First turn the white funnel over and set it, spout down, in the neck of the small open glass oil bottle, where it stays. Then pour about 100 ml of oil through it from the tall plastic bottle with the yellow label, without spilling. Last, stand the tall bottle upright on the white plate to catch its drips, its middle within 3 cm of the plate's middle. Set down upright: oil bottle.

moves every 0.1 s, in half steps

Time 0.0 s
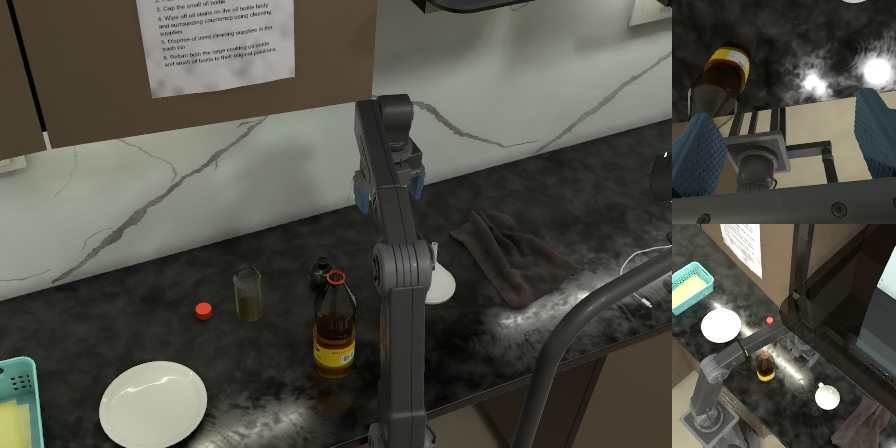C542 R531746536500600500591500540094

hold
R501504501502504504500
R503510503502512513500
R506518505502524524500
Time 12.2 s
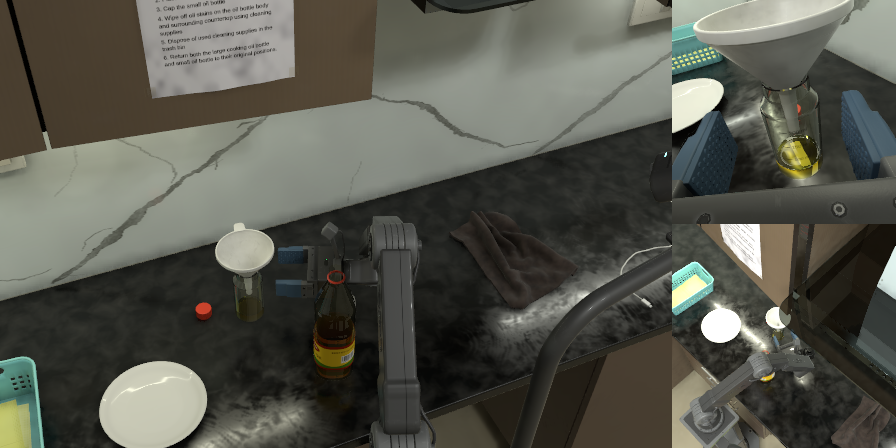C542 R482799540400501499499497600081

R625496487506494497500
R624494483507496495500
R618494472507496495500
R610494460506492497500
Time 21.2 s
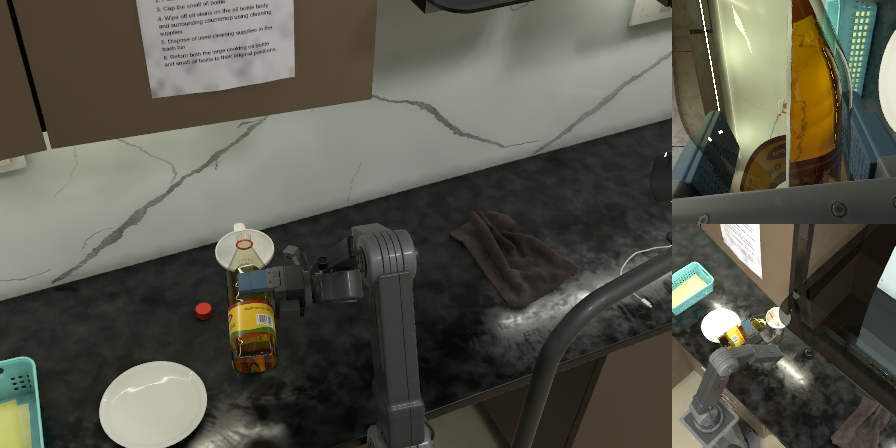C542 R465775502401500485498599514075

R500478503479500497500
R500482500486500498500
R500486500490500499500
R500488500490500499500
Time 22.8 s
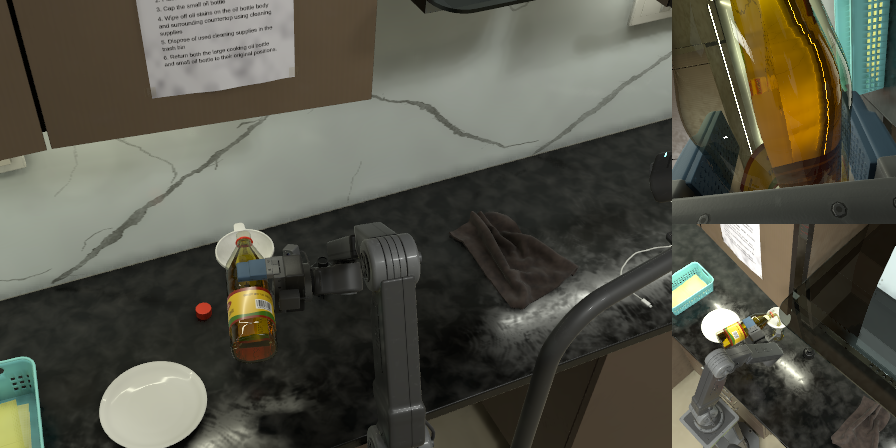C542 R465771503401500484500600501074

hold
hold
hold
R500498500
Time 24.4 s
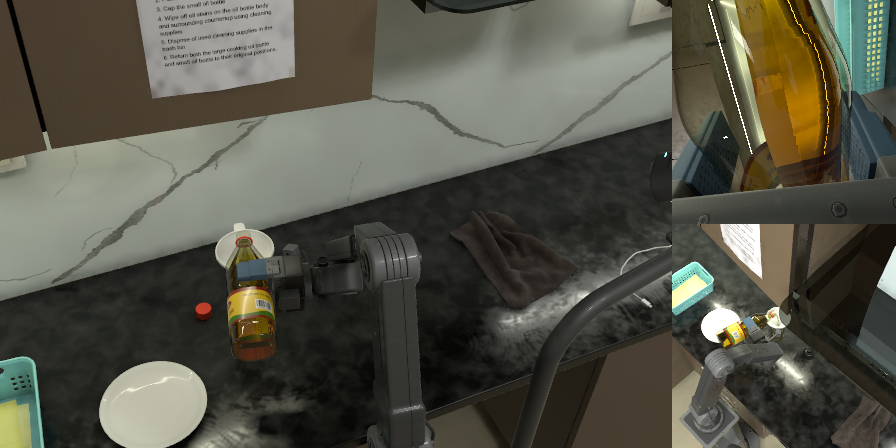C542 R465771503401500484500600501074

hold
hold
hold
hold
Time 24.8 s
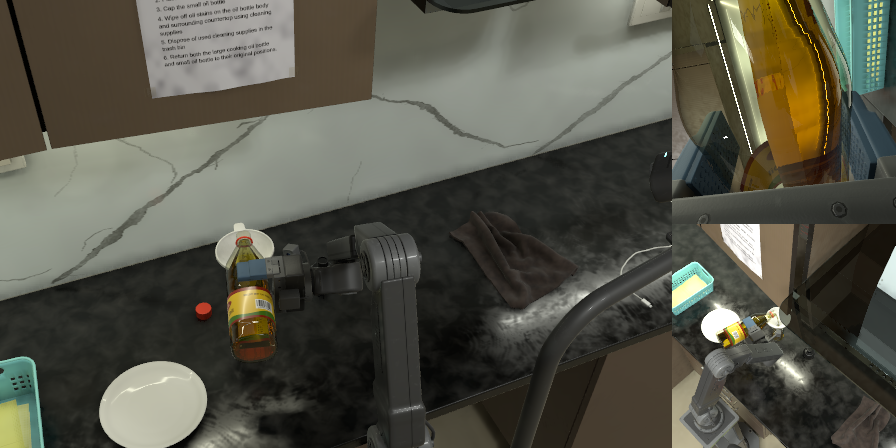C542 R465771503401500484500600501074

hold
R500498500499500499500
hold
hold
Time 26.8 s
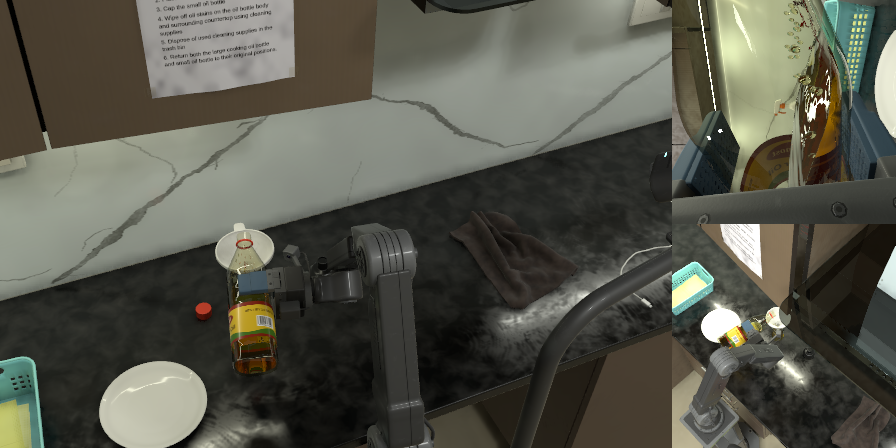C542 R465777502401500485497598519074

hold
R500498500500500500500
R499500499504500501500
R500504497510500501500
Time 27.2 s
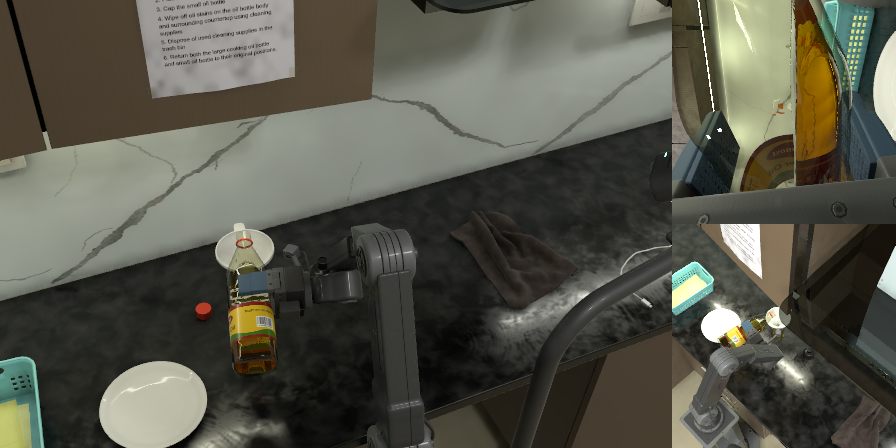C542 R465777502401500485497598521074

R500508497517500502500
R501508499523500505500
R496504499526498505500
R494502497527496503500
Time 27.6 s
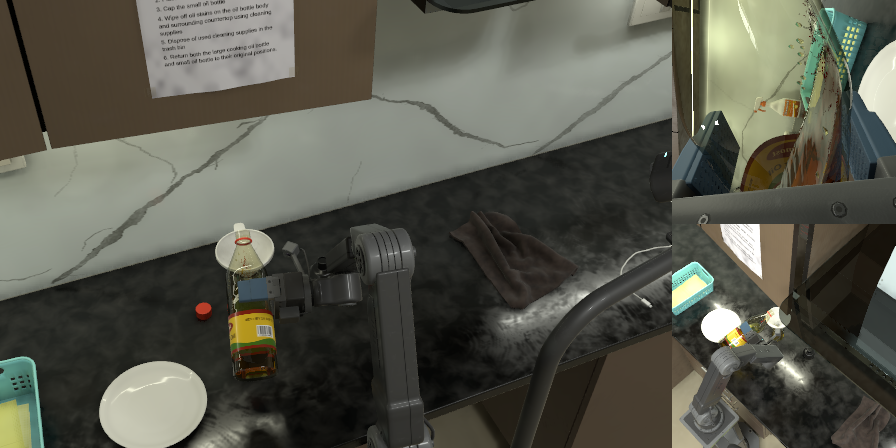C542 R465778502401500484494593536074

R488498495531494501500
R486496492534494501500
R483494492536492503500
R483494492536492503500
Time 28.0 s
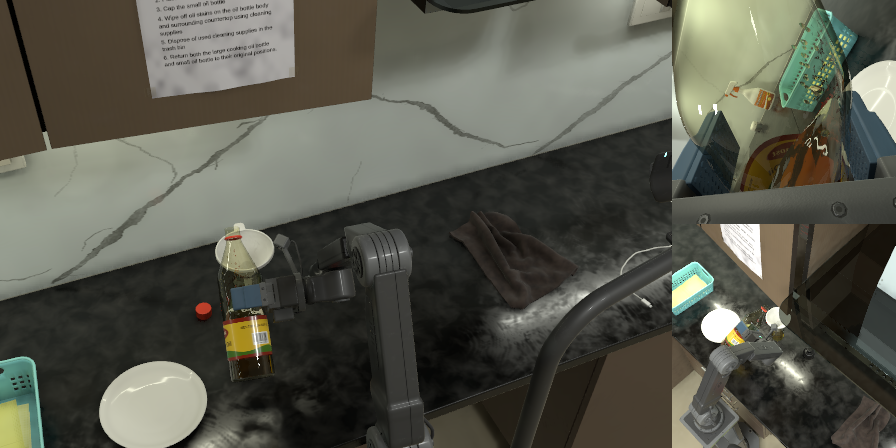C542 R462778501402504479490579561074

R481494491536492503500
R481494491536492503500
R480494490536490506500
R480494490536490506500
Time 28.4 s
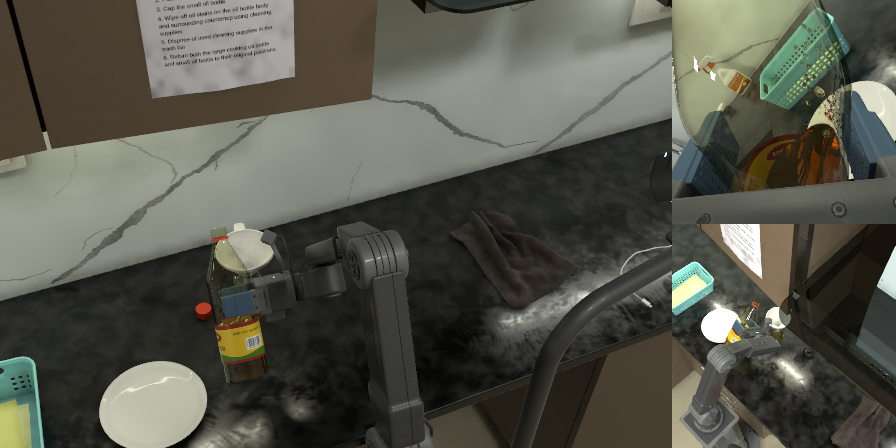C542 R458777499403507475484562577074

R478494488536490506500
R475494488536492508500
R472494486534492510500
R467496483534492510500
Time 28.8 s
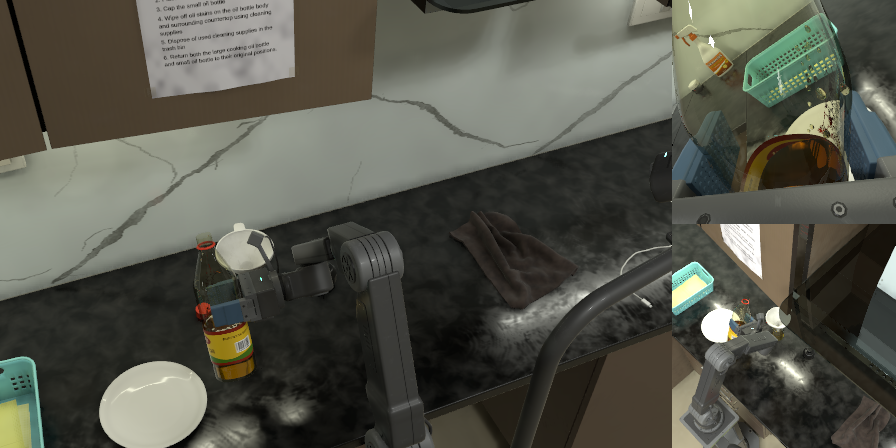C542 R452776496405508471475535590074

R462496479534492510500
R457496476532492513500
R443496470528494514500
R433498463522496515500
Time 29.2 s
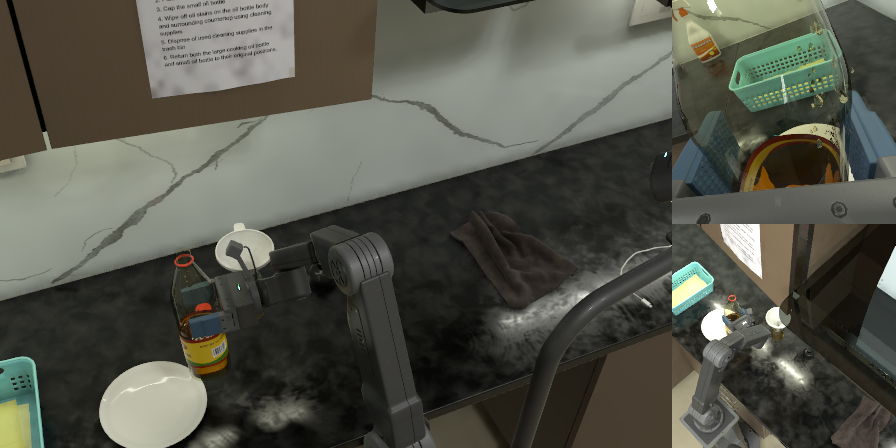C542 R441776490405506468469511594074

R423502457518500513500
R420508454510504512500
R427516458505504507500
R440522464502504504500
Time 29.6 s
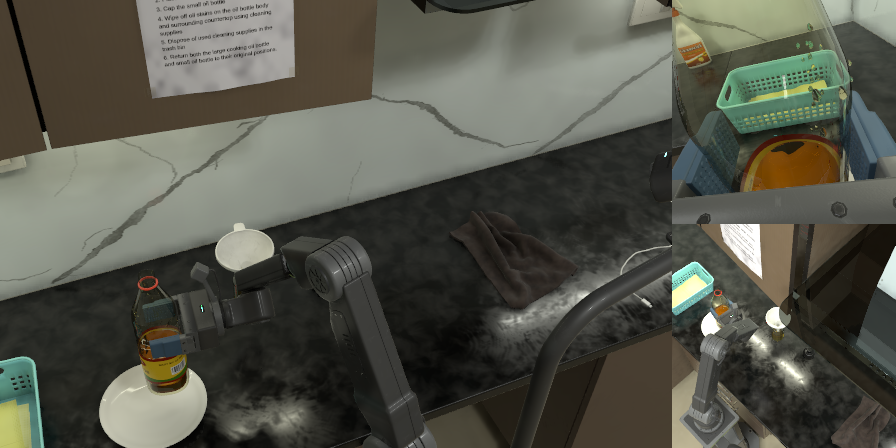C542 R426778481405501470470502595074

R456532474500504503500
R471542481
R485550489500502500500
R493554496
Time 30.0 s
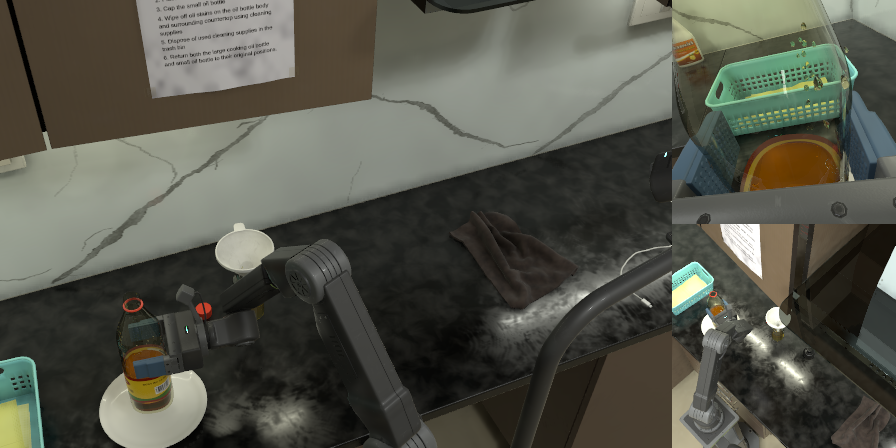C542 R420787478404500472472501596074

R499546499
R500534500
R500520500
R500510500
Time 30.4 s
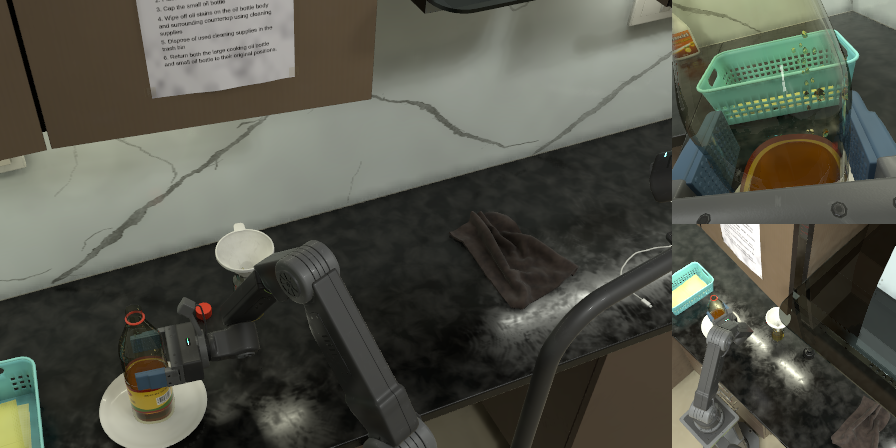C542 R420794478404500472472501596074

R500502500
hold
hold
hold
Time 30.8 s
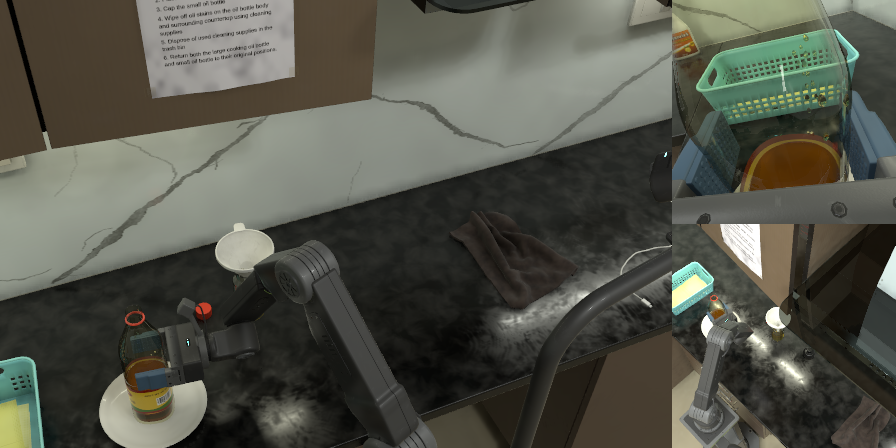C542 R420794478404500472472501596074

R500502500501500501520
hold
hold
hold
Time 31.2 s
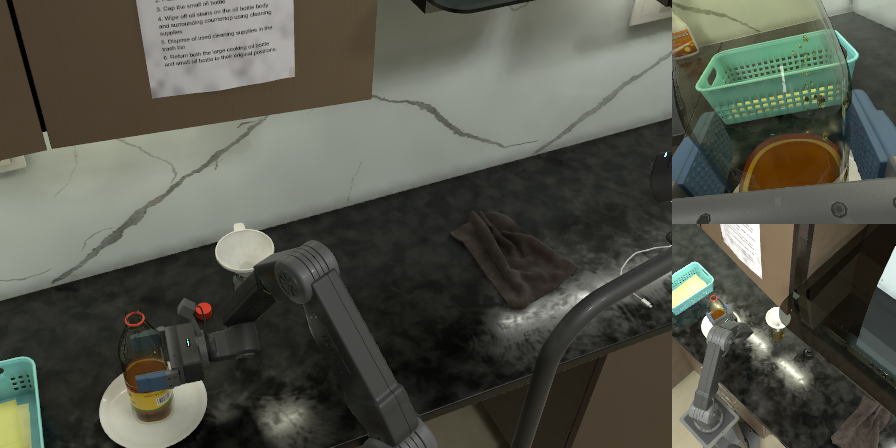C542 R420794478404500472472500596082

hold
hold
R504500501
R517496505
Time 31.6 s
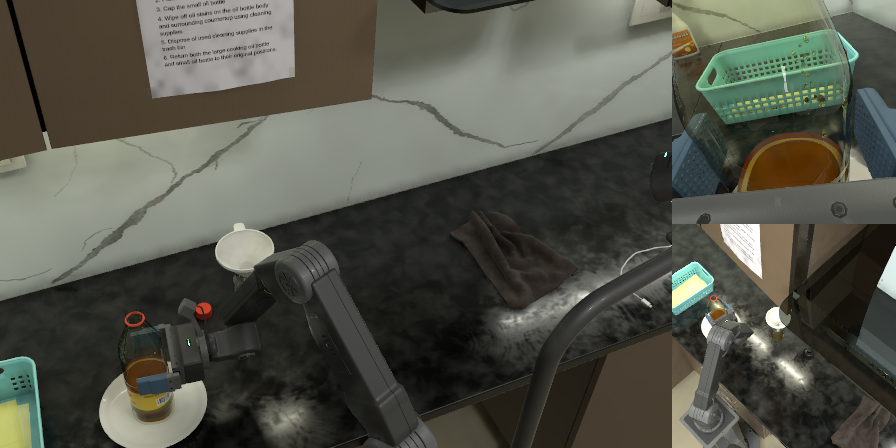C542 R420794478404500472472500596094

R536492511
R553488516
R563486517
R559486516
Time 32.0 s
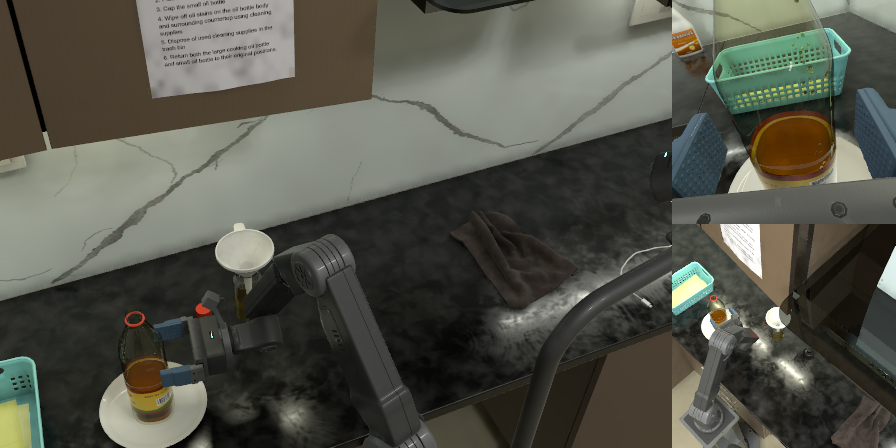C542 R430792481404500472472500596094

R546488512
R526494507
hold
hold
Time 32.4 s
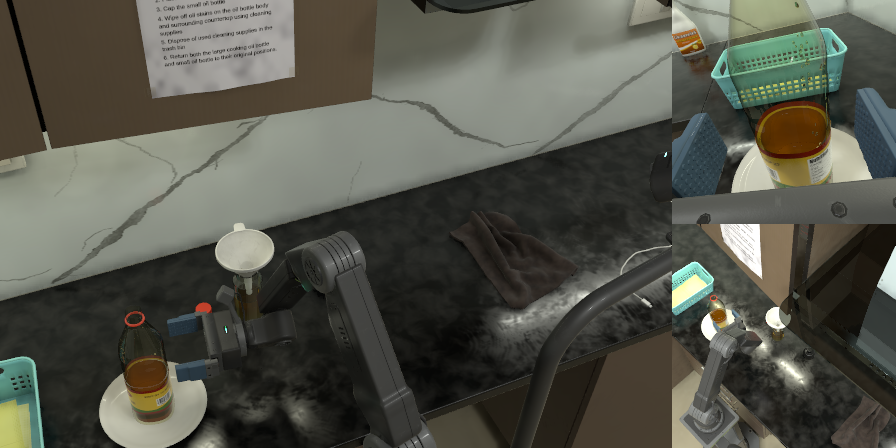C542 R436791483404500472472500596094

hold
hold
hold
hold
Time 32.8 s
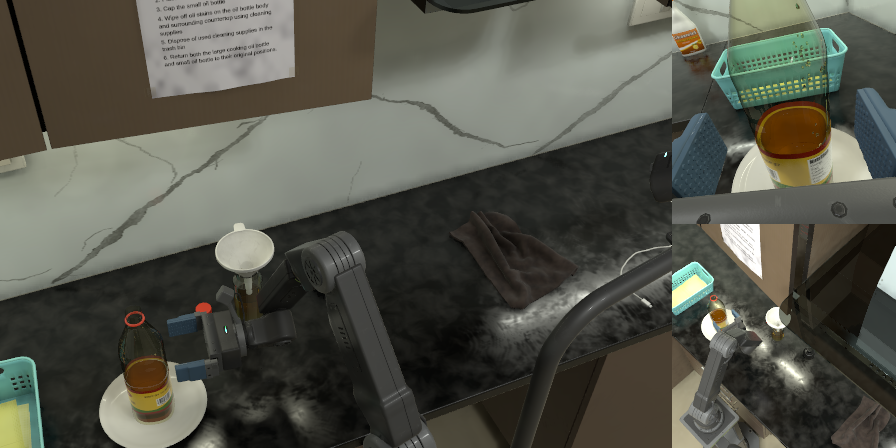C542 R436791483404500472472500596094

hold
hold
hold
hold
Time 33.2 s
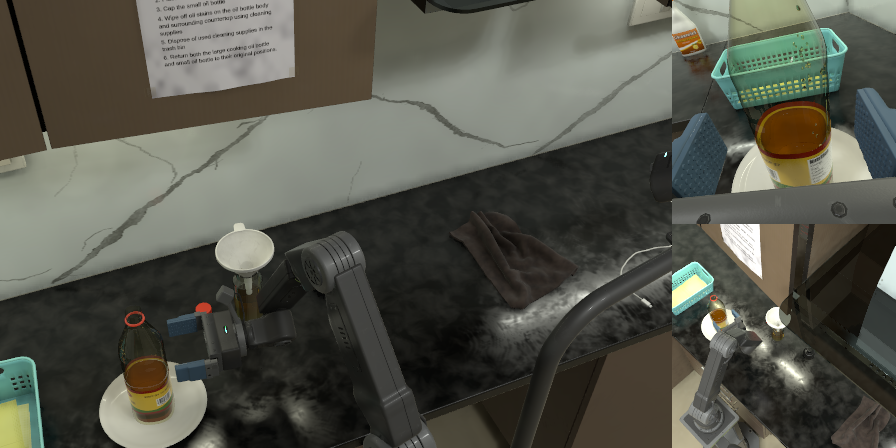C542 R436791483404500472472500596094

hold
hold
hold
hold
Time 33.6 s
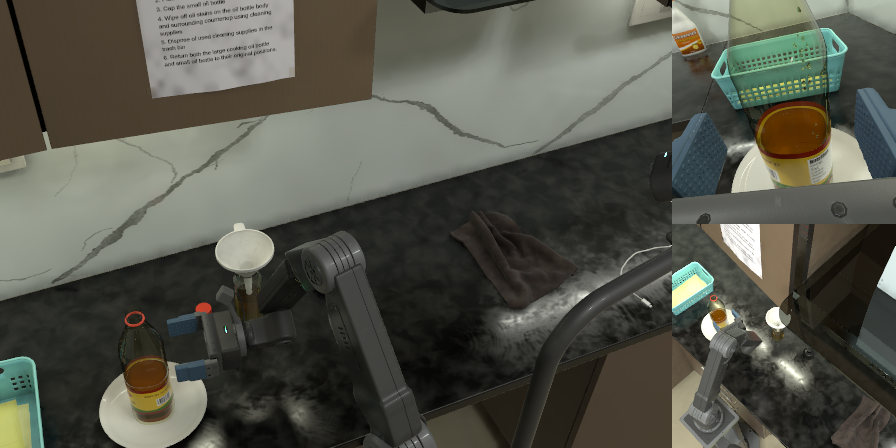C542 R436791483404500472472500596094

done
